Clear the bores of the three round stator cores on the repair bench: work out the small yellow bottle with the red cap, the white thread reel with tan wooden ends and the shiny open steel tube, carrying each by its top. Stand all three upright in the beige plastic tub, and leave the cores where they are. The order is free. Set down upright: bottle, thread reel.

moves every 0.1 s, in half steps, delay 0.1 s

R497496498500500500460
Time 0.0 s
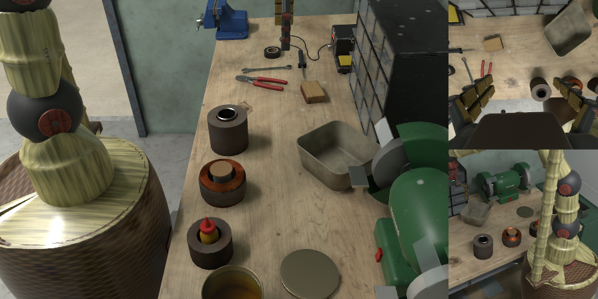C540 R527609482499600500491500400132e445499428

R492500484500500500460
R483506466500500500460
R471510438
R460514415500502500500
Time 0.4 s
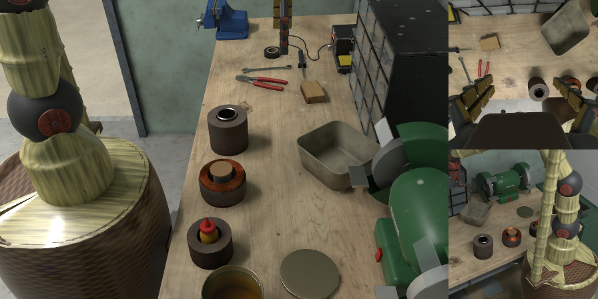C540 R525610478499600500491500400130e444499427

R453518403500502500460
R451520399500502500460
R451520399498502499460
R451520399498502499460
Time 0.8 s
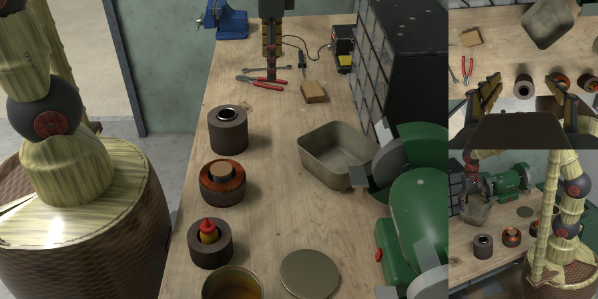C540 R516614458500600501489501401098e435495417

R451520399497502500460
R451520399497502500464
R453522398497502500500
R451520396
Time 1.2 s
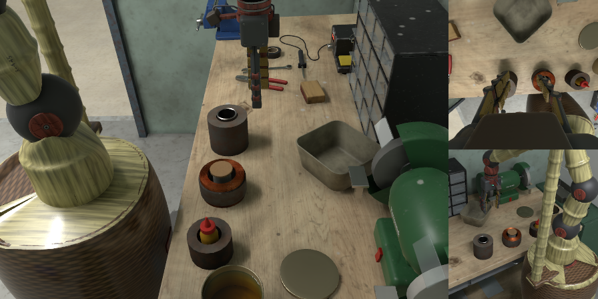C540 R506619437500600501488501401061e424493409

R451520396499504502500
R451520399
R453522398497502500500
R453520398496502499500
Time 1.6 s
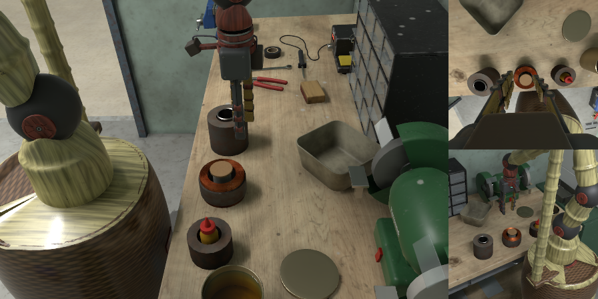C540 R496624417500600501486501401048e414492405

R451522396
R453524398497502500500
R454528399
R455530402497502500500
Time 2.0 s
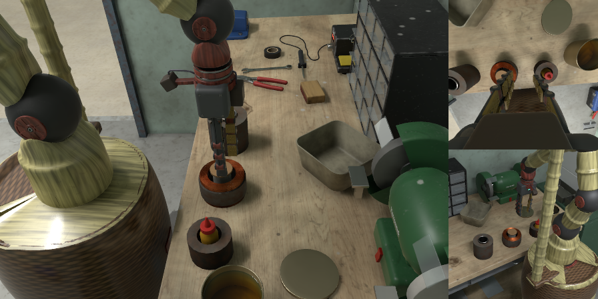C540 R487630396500600501485501401048e407493404

R458532411
R464532423
R473528444
R482520463
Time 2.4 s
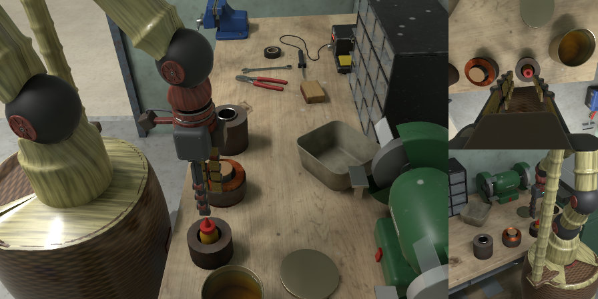C540 R479637380500600501484501401048e408494404

R491512479
R495504489
hold
R498498496
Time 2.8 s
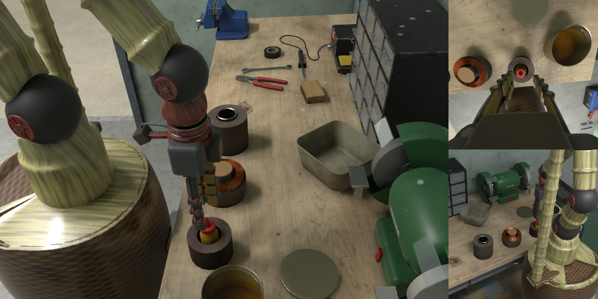C540 R477639376500600500484500401048e411494403

hold
hold
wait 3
R496496499
R496494499
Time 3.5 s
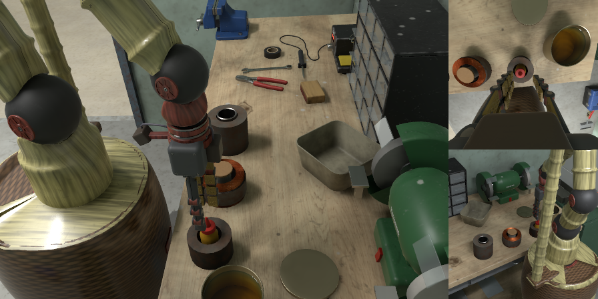C540 R478639376500600500484500401048e411494403

hold
hold
R498502499
R501518506
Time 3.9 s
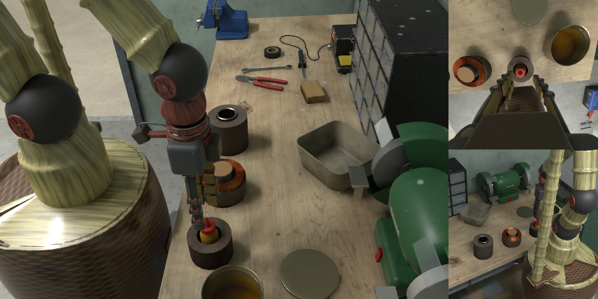C540 R477639376500600500484500401048e410494403

R502534511
R503544510
R499546504
R497536500
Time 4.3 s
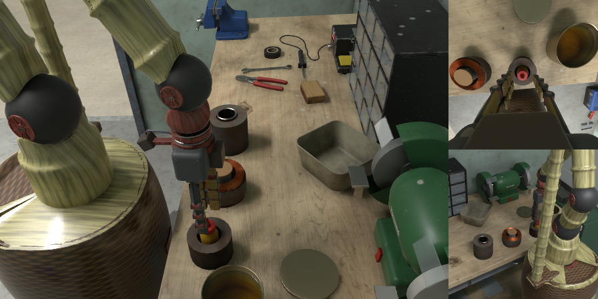C540 R478645377499600500484500401048e416495401

R496524499
R497510498
hold
hold
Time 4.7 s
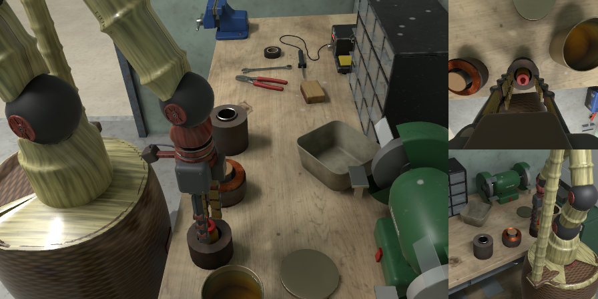C540 R478651377500600500484500401048e421497399

hold
R498498499500500500477
hold
hold
hold
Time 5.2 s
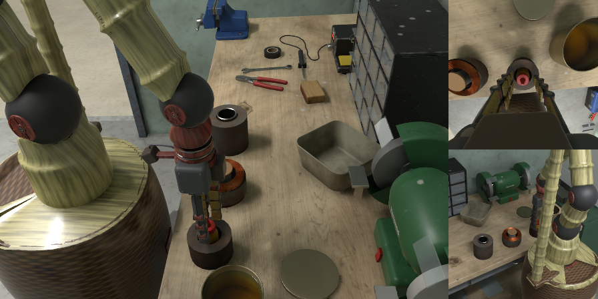C540 R478651377500600500484500401048e421497399

hold
hold
hold
hold
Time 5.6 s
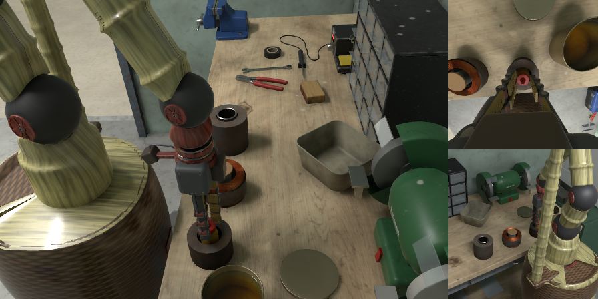C540 R478651377500600500484500401028e421497399

hold
R497498500501500498495
hold
hold
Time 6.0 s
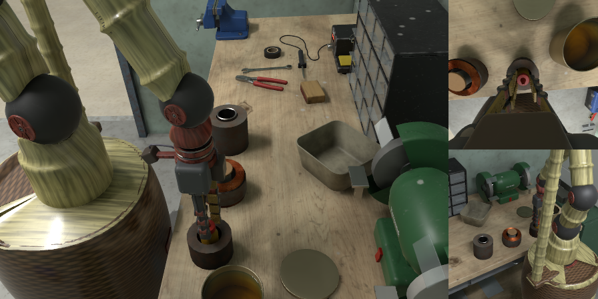C540 R478651377500600500484500401028e421497399

R498498499
hold
hold
hold
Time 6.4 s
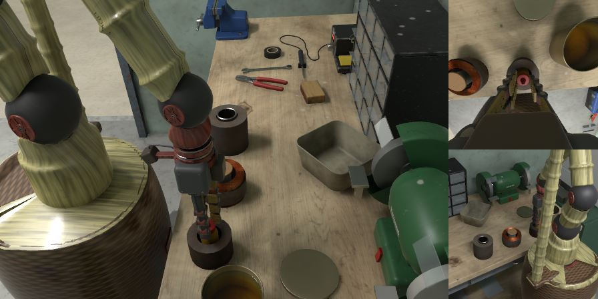C540 R478651378500600500484500401028e421497399

R498474499
R498448499
R498422499
R499412502
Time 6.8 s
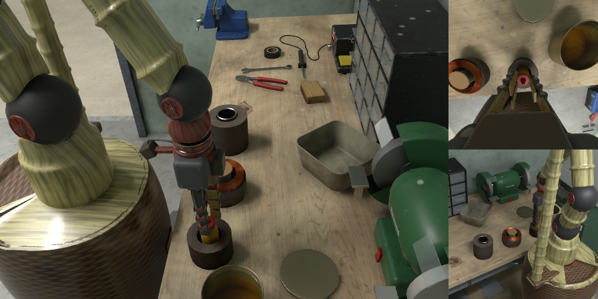C540 R478647377500600500484500401028e416496401

R510408510
R525416523
R552442544
R572468564
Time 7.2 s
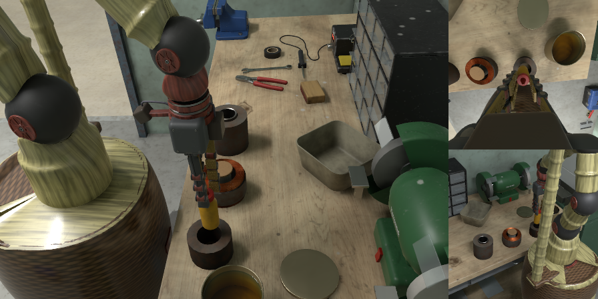C540 R480629380501600500484500401028e404493405

R583490576502498501500
R586498579
R585500580
R585500580502498497500
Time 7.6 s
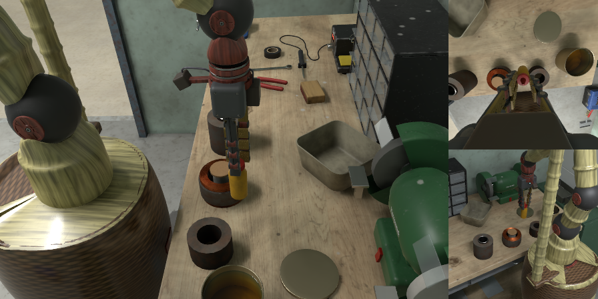C540 R496626394499600499485499401028e414492403

R587500581
R587500581
R588500580
R585502577503498500500
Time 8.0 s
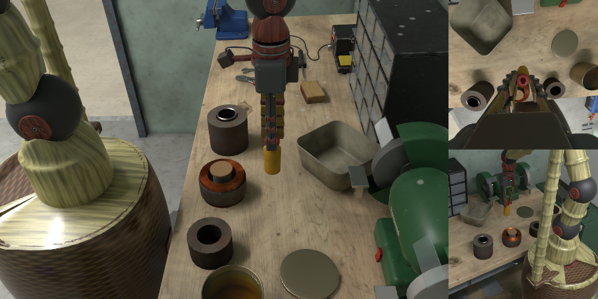C540 R514626411499600499486499401028e430494405

R583502576
R578502573502498497500
R568504563
R553506550
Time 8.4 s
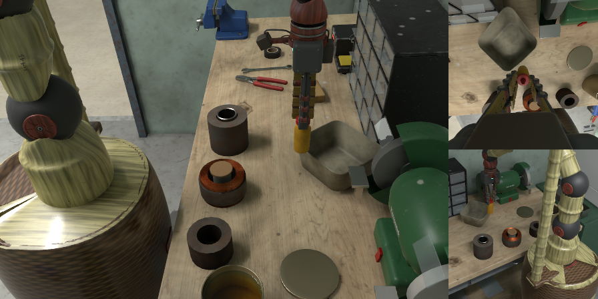C540 R532627426499600499487499401028e446499411

R537506534
R524504522
R512500511
hold
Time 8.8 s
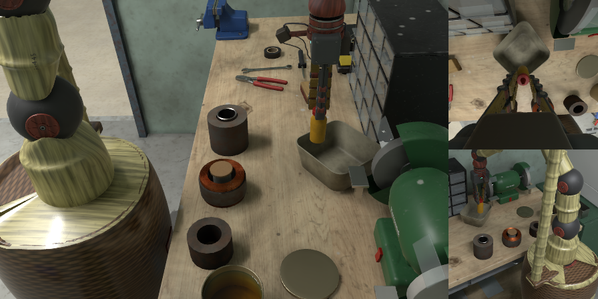C540 R541628435500600500487500401028e454502414

hold
R498496499
hold
hold
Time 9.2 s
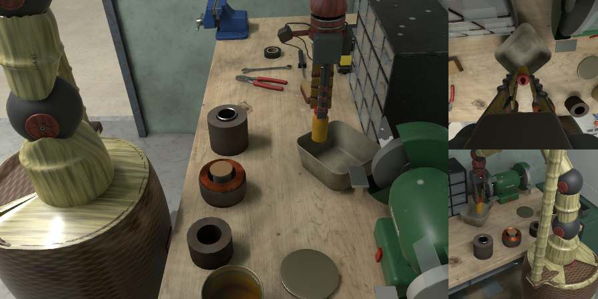C540 R542628435500600500487500401028e454502415

hold
R497520500
R499544502
R499568502
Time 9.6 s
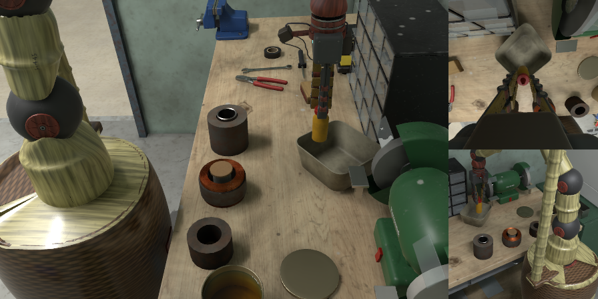C540 R542629436500600500487500401028e455503415

R500574500
R497568498
R497554498
R497536498
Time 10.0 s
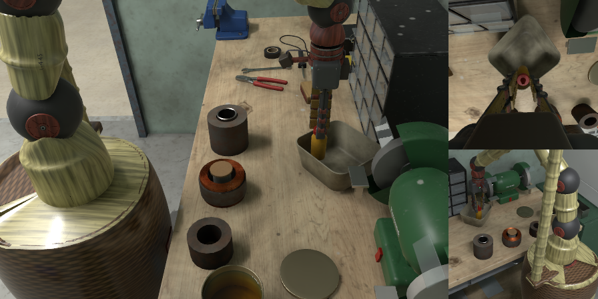C540 R542645436500600500487500401028e463508417

R497524498
R497510498
hold
hold
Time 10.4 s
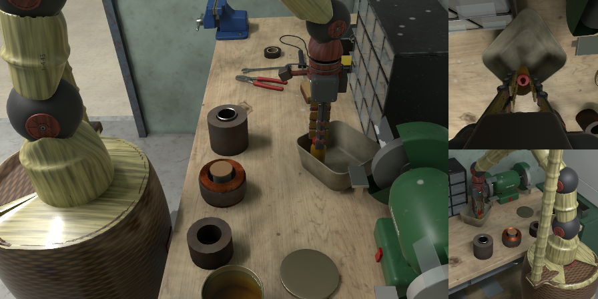C540 R542650436500600500487500401028e465511418

R497500498500500500511
hold
hold
hold
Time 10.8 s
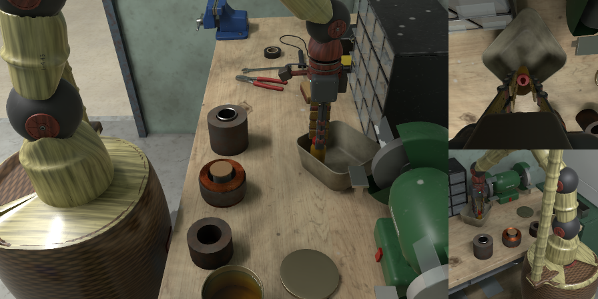C540 R542650436500600500487500401028e465511418

hold
hold
hold
hold
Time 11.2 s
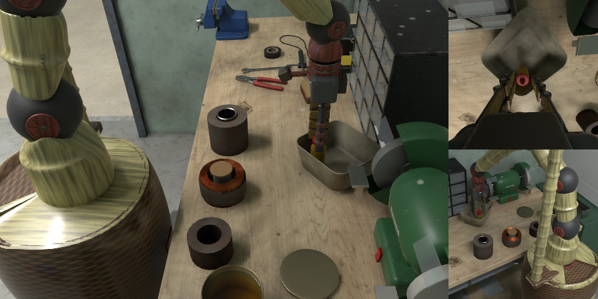C540 R542651436500600500487500401039e466511418

hold
R498472499500500500527
R494446498
R480422493
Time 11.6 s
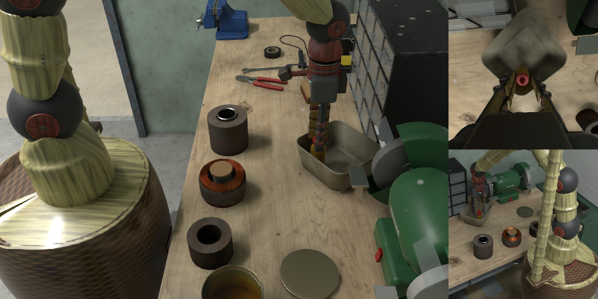C540 R542650436500600500487500401039e465510417

R456422486500498500500
R429442476500496500500
R404472469
R391494464500496503500
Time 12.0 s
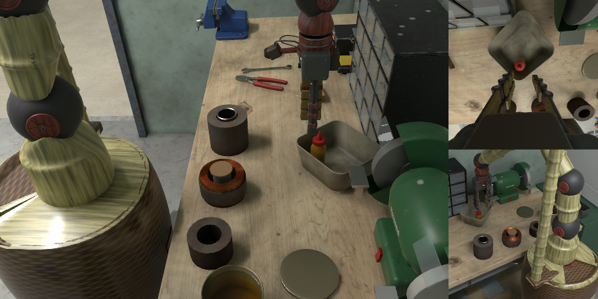C540 R534635434501600500488500401047e452502414

R389500466500494503500
R389504466499494502500
R389504466499494502500
R391508467
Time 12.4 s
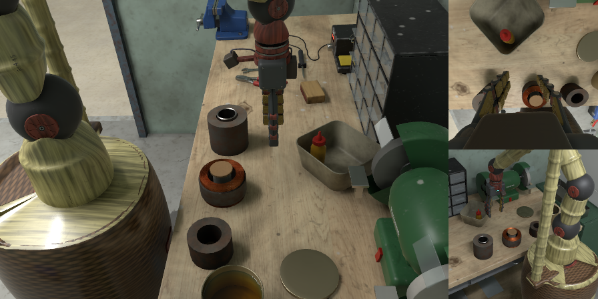C540 R512635427501600500492500400066e434497410

R396516468499496502500
R409524472
R427528478500498503500
R452526485
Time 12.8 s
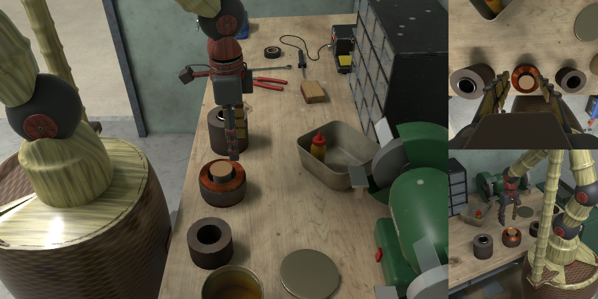C540 R491639421501600500494500400066e419494406

R471518489
R485508494500500500500
R492502497
hold
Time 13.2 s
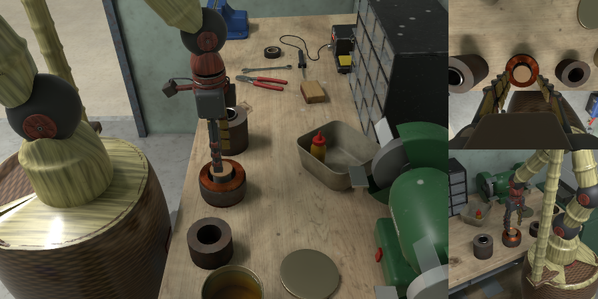C540 R484643418500600500495500400066e417495405

R497498498
hold
hold
R499514502
R499528504
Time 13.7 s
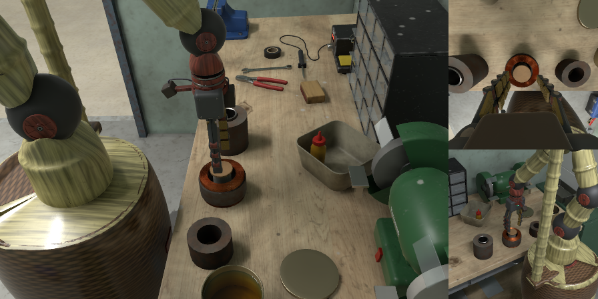C540 R484644418500600500495500400066e416495405

R500536503
R502530501
R498524499
R497516498
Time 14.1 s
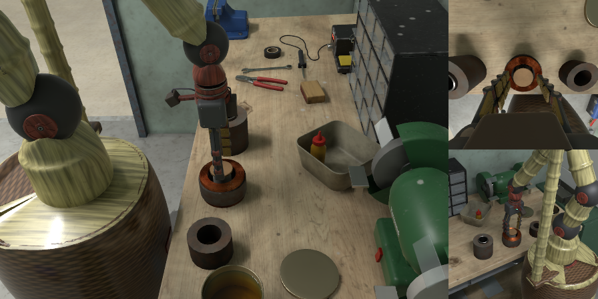C540 R484650419500600500495500400066e423497407

R497506498
hold
hold
hold
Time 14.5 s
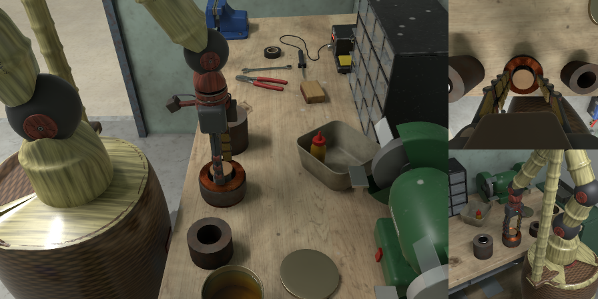C540 R484653419500600500495500400066e425498407

R498498499500500500478
hold
hold
hold
hold
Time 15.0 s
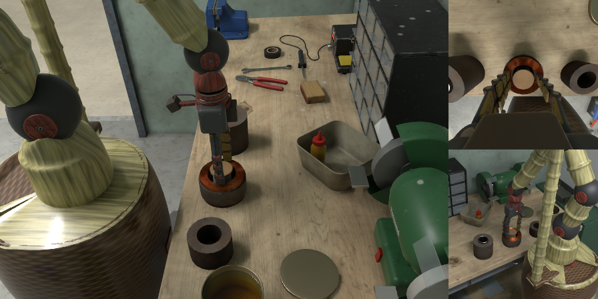C540 R484653419500600500495500400062e426498407

hold
hold
hold
R497498498500500500491
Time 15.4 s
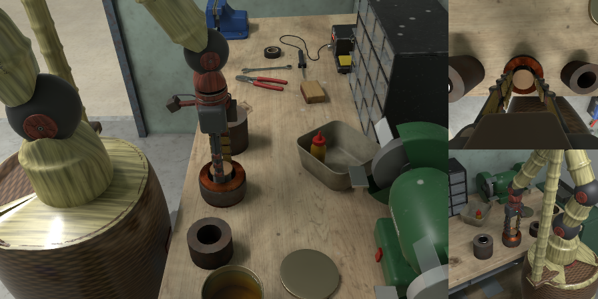C540 R484653419500600500495500400050e426498407

hold
hold
hold
hold
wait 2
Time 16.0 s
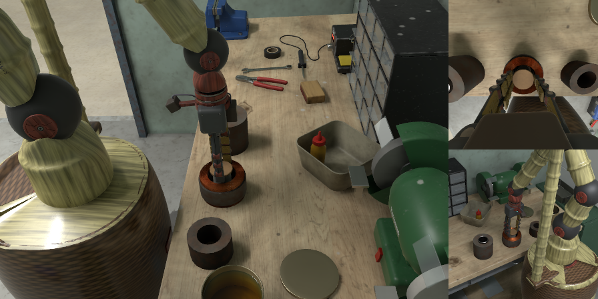C540 R484653419500600500495500400050e425498407

R497476498
R497452498
R498426499
R498414499
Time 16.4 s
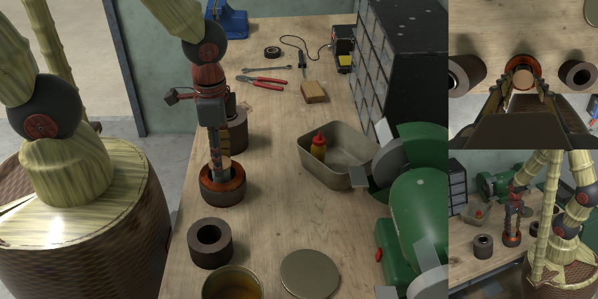C540 R484647419500600500495500400050e421496406

R501406498
R506406499
R523410502
R545418502
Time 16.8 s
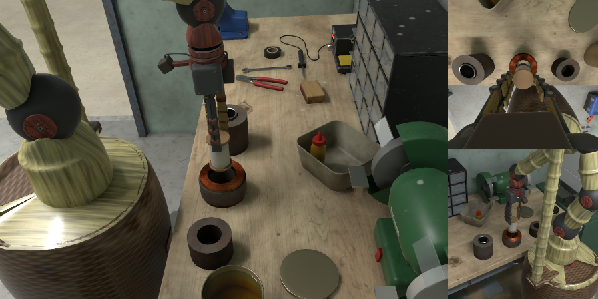C540 R485628419500600500495500400050e406493403

R573442505500498500500
R593468507
R605488511
R608496510
